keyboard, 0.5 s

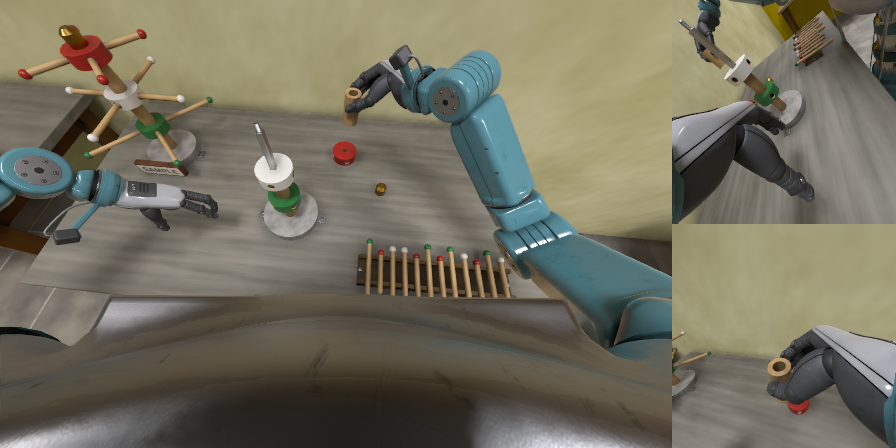R 34 317 428, -76 64 12, 16 0 99, 25, tips 16 27 124, 21 66 125, 4 69 125. L -339 466 226, 0 100 0, -94 0 -34, 94, tips 15 8 124, 21 -101 125, 4 -102 126. Base. Head 0 65. Camera 598, 0 91 42, 100 0 0

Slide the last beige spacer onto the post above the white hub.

R> a73 r64 s58 q17 x15 thumb -1 -1 0 index 0 3 0 middle 1 0 0 L> x1
